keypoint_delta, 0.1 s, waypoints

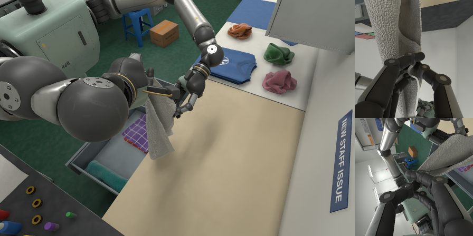R -98 290 342, 4 50 87, -10 86 -49, 0, tips 0 3 139, 23 -6 141, 0 19 150, -23 -4 141. L -34 487 380, -58 36 -73, 74 -15 -66, 0, tips 0 7 145, 23 10 141, 0 -9 149, -23 7 142. Base. Camera 1592, -4 81 59, 100 4 0

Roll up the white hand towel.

R500500500t500511493i500500500m500477491r500500500 L499501501502498498502498498t500477486i500501500m500520491r500504498 B500500500
